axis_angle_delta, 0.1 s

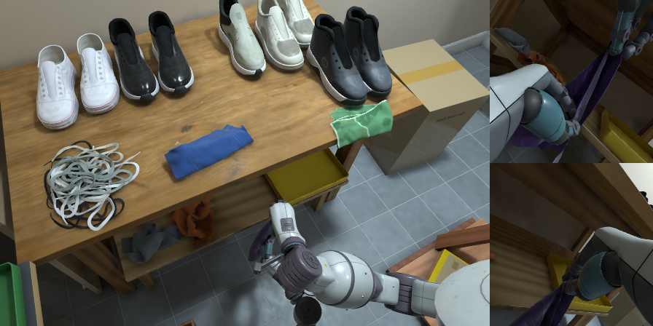R 688 57 549, 43 -17 -89, 82 -34 46, 0, tips 21 50 154, 31 65 156, 6 63 154. L 671 37 387, 81 -55 -22, -59 -78 -21, 4, tips 22 -45 152, 30 -69 154, 6 -70 154. Base. Camera 342 345 1495, 50 -25 -83, -43 -90 1

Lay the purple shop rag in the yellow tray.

right position: 0.0 0.0 0.0; thumb: 0.3 1.8 -0.6; index: -0.2 -1.4 -0.5; middle: 0.1 -0.4 -0.2
left position: 0.1 -0.1 -0.7; rotation: 0.55 0.81 0.20 0.1; gripper: 0.0; thumb: 0.1 -1.1 -0.3; index: 0.0 0.7 -0.2; middle: 0.0 0.4 -0.2
